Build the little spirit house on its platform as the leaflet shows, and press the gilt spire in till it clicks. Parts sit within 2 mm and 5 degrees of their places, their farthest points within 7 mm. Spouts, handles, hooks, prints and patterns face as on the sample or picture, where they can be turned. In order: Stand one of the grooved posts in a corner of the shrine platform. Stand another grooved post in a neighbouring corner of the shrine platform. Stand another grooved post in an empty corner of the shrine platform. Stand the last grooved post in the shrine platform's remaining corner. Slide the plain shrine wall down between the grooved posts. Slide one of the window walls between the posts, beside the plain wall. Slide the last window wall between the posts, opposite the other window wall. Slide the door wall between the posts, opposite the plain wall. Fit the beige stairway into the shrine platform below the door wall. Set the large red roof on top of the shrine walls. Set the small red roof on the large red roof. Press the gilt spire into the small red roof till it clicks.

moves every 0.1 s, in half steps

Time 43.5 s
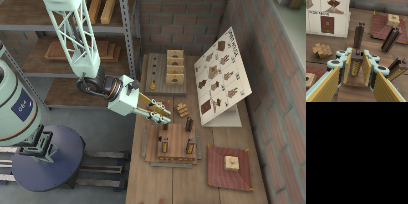C554 R508698374575566495494500400023e437525380

R500520500
R500522500
R500520500
R500516500
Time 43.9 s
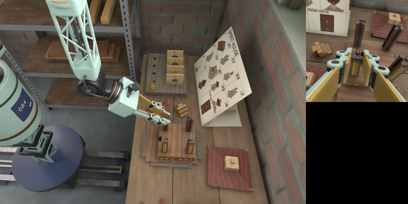C554 R508701374575565495494500400023e439527379

hold
hold
R500508500
R500504500502500504515
R500502500
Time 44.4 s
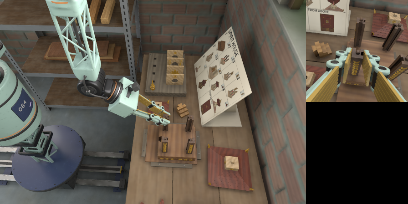C554 R508701374575566496494501400031e439527379

hold
hold
hold
hold
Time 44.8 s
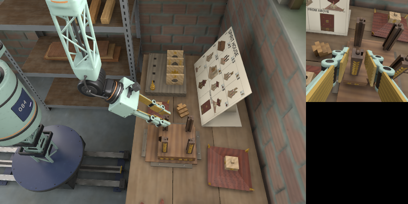C554 R508701374575566496494501400038e438527379

R491484500
R484466500500500500488
R476444502
R474434507
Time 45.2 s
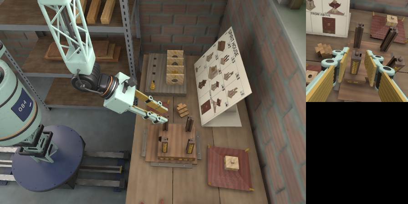C554 R504692374575566496494501400034e433520380

R486434533
R501448561
R514470585
R517486600
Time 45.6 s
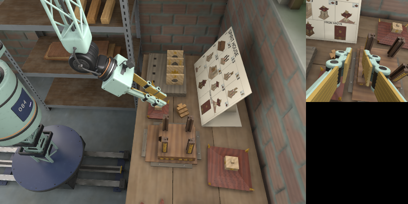C554 R504683388575567496494501400026e424510391

R518494606499500498500
R517498607
R515500603
R516502605
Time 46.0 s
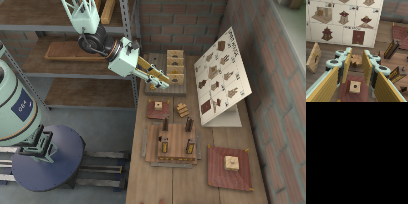C554 R508682411575566495493500400026e425510412

R516504605
R516504605
R516506602
R516512602
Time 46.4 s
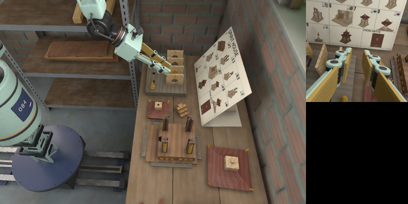C554 R511684434575566495493500400026e425512430

R516520602
R515528599499498498500
R518536588
R519542574
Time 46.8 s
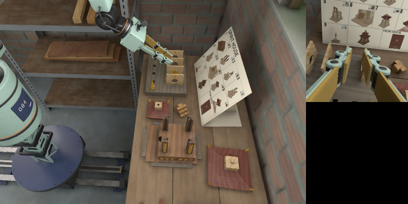C554 R515691454575566494493499400026e426518448

R518542547
R518536525
R514522509
R507512501
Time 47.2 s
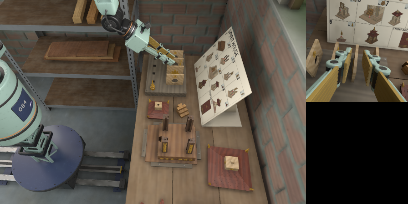C554 R518697459575565494493499400026e431526454

R502504499
hold
hold
hold
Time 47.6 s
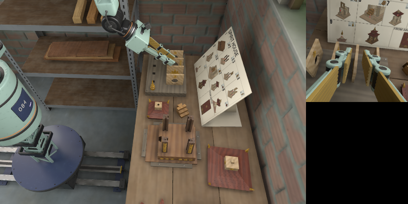C554 R518698459576565495494500400026e432527454

R506512499
R515524499
R521534498
R521534498
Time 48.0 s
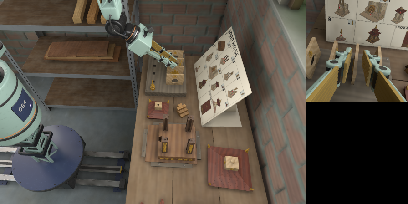C554 R522703459575566495494500400026e435531454

R520532499
R518530499
R516522500
R509518500
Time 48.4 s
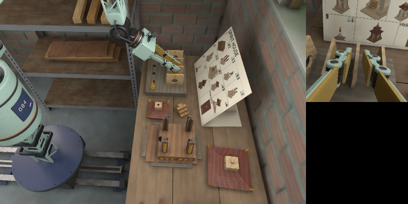C554 R526709459575566495494500400026e440537455

R504510500
hold
hold
R500498500500502500474
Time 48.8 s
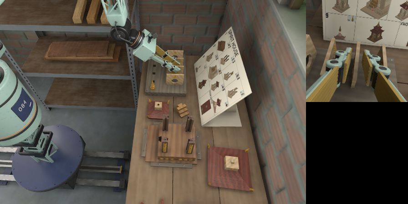C554 R526710459575565495494500400026e441538455

R500500500
R500500500500500500500
R500500500
hold
hold
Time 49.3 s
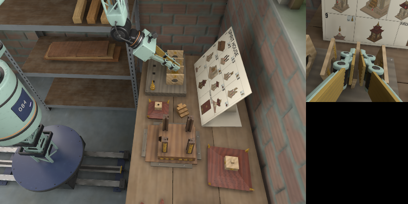C554 R526710459575565495493500400007e440538455

hold
hold
R500486500
R500470500
R500460500
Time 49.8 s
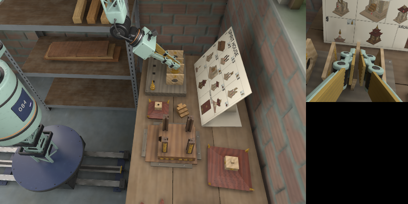C554 R526705459575565495493500400007e439536454

R500458500
R500448500500504500500
R497434499500510500500
R499414498500518500500
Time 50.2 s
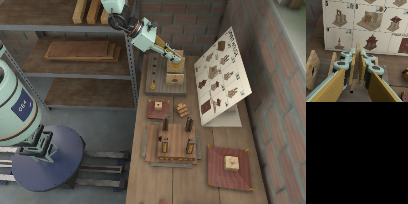C554 R526693459575565492489500401007e432526453

R501402497500526500500
R500406491498532501500
R501416486497534499500
R504432469497536499500
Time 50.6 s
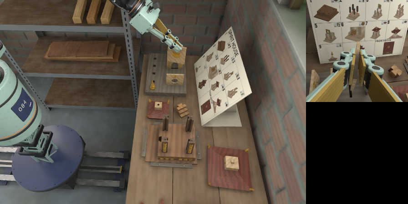C554 R526673456571566476467501406007e418513454

R506446447497538499500
R508460430499540498500
R508468418499540498500
R507476412497540499500
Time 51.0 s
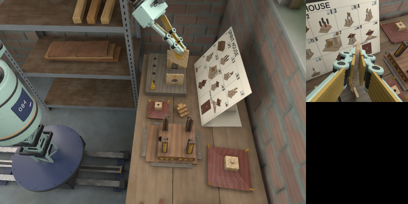C554 R528665441562566457442501418007e416510451

R509480407497540499500
R510484404497540499500
R510488399497540499500
R509492395497540499500
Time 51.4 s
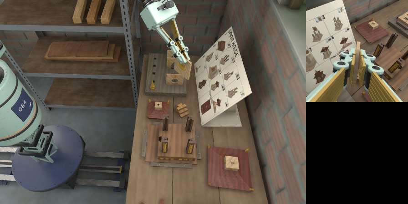C554 R530661420547566442421501438007e420512446

R508492393497540499500
R508494393497538499500
R510496392497538499500
R511498390497538499500
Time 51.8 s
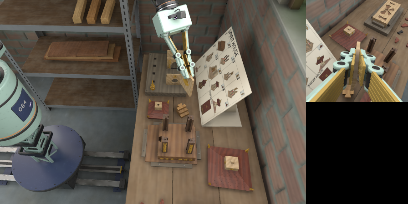C554 R532660397528567431407500463007e428517437

R511500390496538500500
R510500392497536499500
R509502395497536499500
R508506400497532499500
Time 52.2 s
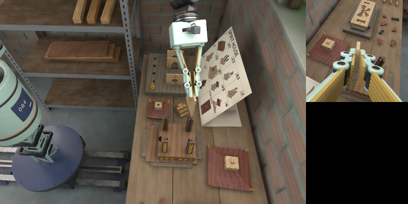C554 R534660374507567426400499491007e438525425

R510512408496530497500
R507516428495522498500
R506522452496514500500
R501520477497506499500
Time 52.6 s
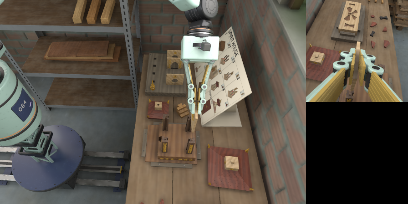C554 R535664360495566425400499507007e447535416

R500514491497502499500
hold
hold
hold
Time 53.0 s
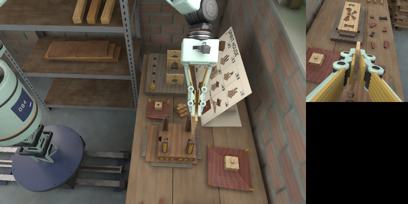C554 R535665359495565424400500507007e448536416

R500514500
R502528499
R502534499
R500530500
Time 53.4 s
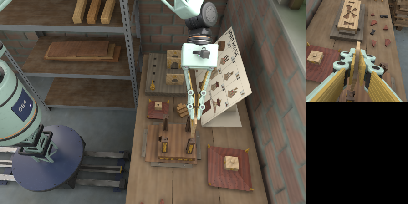C554 R535671359494565424400499507007e450539416

R500522500
R500518500
R500514500
R500512500
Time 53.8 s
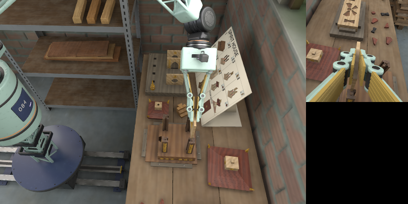C554 R535674359495565424400500507007e451541416

R500508500
R500502500
hold
hold
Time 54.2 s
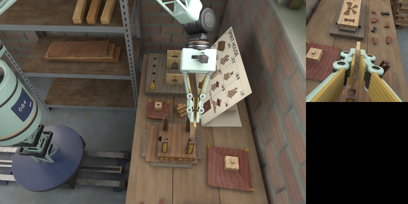C554 R535675359495565425400500507007e452542416

R500514500
R500530500
R500542500
R498544501
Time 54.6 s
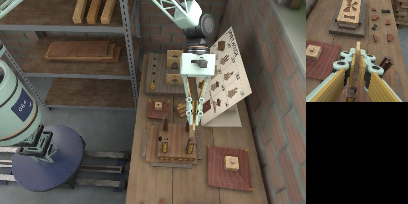C554 R535682359494565424400499507007e454545417

R500546500
R500548500
R500548500
R499548498
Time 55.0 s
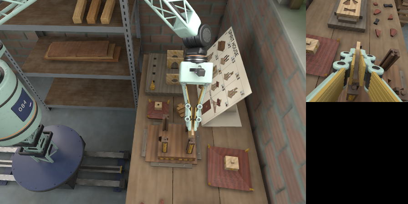C554 R535692359494565425400499507007e457552417

R499540498
R499536498
R500526500
R500516500
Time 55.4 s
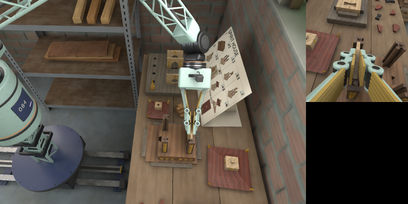C554 R535699359495565425400500507007e460557417

R500508500
hold
hold
R500500500
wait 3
R500500500500500500519
hold
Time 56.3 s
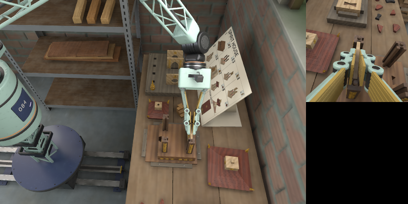C554 R535699359495565424400500507007e460557417

hold
hold
hold
hold
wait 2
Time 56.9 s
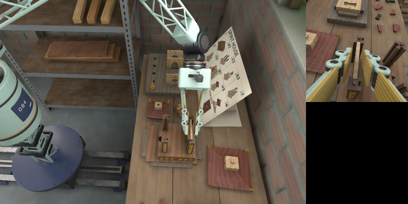C554 R535699359495565425400500507026e460557417

R501486506
R500470513
R498452530500496500500
R497442545500490500500
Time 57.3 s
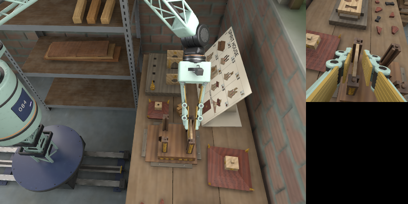C554 R535692364497565424400500504026e458553419

R494442565500482500500
R491450580500474500500
R487466591500468500500
R486478596500466500500
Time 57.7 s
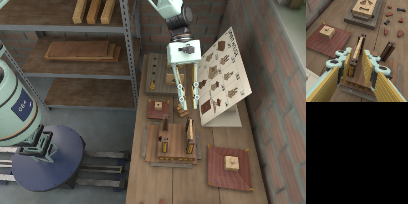C554 R533682382514565425402501483026e448539429

R485490599501464502500
R487498602501464502500
R487502602501464502500
R484506602501466502500
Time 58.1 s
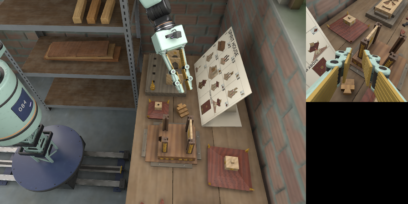C554 R530682404533565431410500456026e439530442

R484508602503466501500
R485508603503464501500
R486510601501464502500
R487512602501464502500
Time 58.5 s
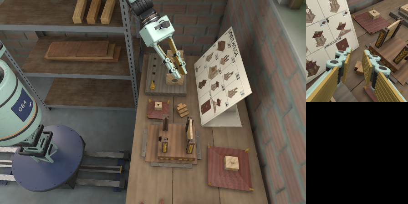C554 R526684426551564442425500434026e432526452

R485512603503462501500
R484512602503462501500
R484512602504464503500
R487514602504464503500
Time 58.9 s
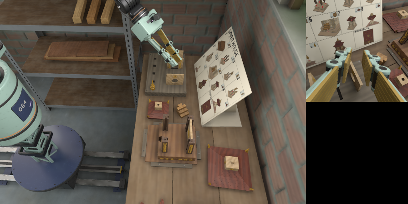C554 R523687449564565458446499416026e426524461

R487514602503462501500
R487516602503462501500
R488516604503462501500
R489518601503462501500
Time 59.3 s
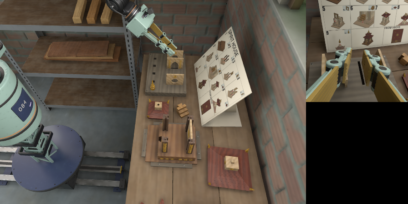C554 R519690471573565477471499404026e422524469

R493522597503462501500
R499524587503466501500
R505526563503474501500
R509526538503484501500
